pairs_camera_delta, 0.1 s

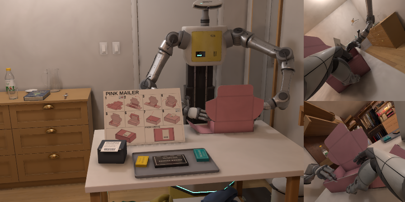R 367 86 1903, 97 23 -3, -4 3 -100, 83, tips 11 1 134, 25 101 135, 6 101 136, -11 106 131. L 577 113 1893, -44 87 22, 90 44 7, 27, tips 15 -30 134, 26 -74 136, 7 -73 135, -11 -43 73. Base. Camera 633, -2 -97 -25

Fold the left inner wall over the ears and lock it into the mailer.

R: position x=+0 y=+1 z=+0 rotation rx=+0.4 ry=-0.1 rz=-0.1 grip=+1 thumb thumb_x=+0 thumb_y=+0 thumb_z=+0 index index_x=+0 index_y=-1 index_z=+0 middle middle_x=+0 middle_y=+0 middle_z=+0 ring ring_x=-2 ring_y=+0 ring_z=+0 | L: position x=-2 y=+6 z=+3 rotation rx=+1.1 ry=+0.6 rz=-0.5 grip=-1 thumb thumb_x=+0 thumb_y=+0 thumb_z=+0 index index_x=+0 index_y=+2 index_z=-1 middle middle_x=+0 middle_y=+0 middle_z=+0 ring ring_x=+0 ring_y=-1 ring_z=+3 | base forward=+0 left=+0 turn_left=+0.0
